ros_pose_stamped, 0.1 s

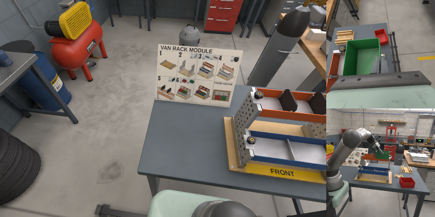R 288 -388 323, -1 -67 -75, -100 0 1, 2. Base. Camera 7 161 682, 62 9 -78, 14 -99 0
pose: {position: {x: 0.2879, y: -0.3879, z: 0.3227}, orientation: {x: 0.660, y: -0.661, z: 0.250, w: 0.254}}
gripper: {position: 0.0024}
base: {forward: 0.0000, left: 0.0000, turn_left: 0.000}

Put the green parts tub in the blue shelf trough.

pose: {position: {x: 0.2857, y: -0.3731, z: 0.2778}, orientation: {x: 0.660, y: -0.663, z: 0.248, w: 0.251}}
gripper: {position: 0.0000}
base: {forward: 0.0000, left: -0.0002, turn_left: 0.000}
